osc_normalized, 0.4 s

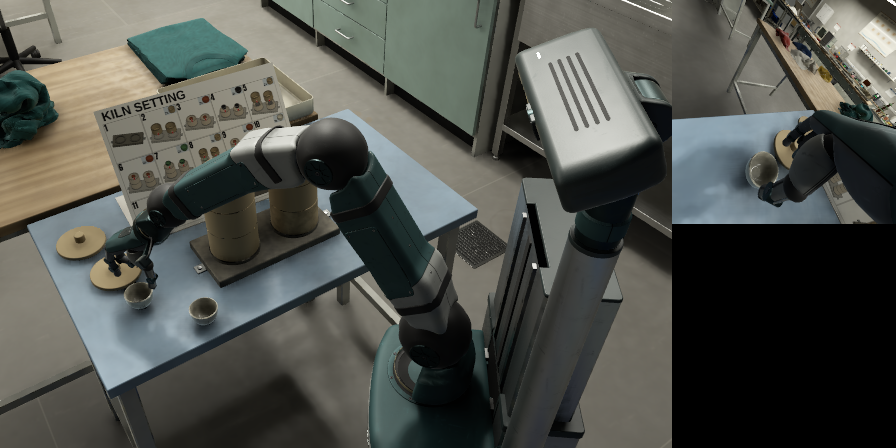R 626 -170 82, 0 0 -100, 95 -31 0, 44, tips 15 6 124, 15 87 125, 6 43 74. Base. Camera 156 680 1006, 7 -75 -66, -100 -9 0

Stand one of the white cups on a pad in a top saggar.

[-0.001, 0.001, -0.023, 0.000, 0.000, 0.000, 0.09, 0.000, 0.000, 0.000, 0.000, 0.000, 0.000, 0.000, 0.000, 0.000, 0.000, 0.000, 0.000]
